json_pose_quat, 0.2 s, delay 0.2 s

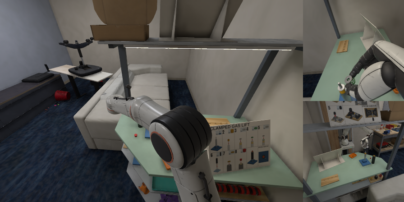R 647 197 265, 70 -17 -70, -24 -97 0, 7, tips 22 46 176, 22 85 178, 9 63 91, -14 60 81, -31 59 74. Base. Camera 30 164 762, 83 6 -56, 7 -100 0
{"arm": {"position": [0.647, 0.197, 0.265], "rotation": [0.048, 0.915, -0.110, 0.386], "gripper": 0.007, "thumb": [0.022, 0.046, 0.176], "index": [0.022, 0.085, 0.178], "middle": [0.009, 0.063, 0.091], "ring": [-0.014, 0.060, 0.081], "little": [-0.031, 0.059, 0.074]}, "base": [0.000, 0.000, 0.000]}

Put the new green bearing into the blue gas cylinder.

{"arm": {"position": [0.680, 0.188, 0.259], "gripper": 0.000, "thumb": [0.022, 0.052, 0.174], "index": [0.023, 0.079, 0.176], "little": [-0.030, 0.059, 0.074]}}
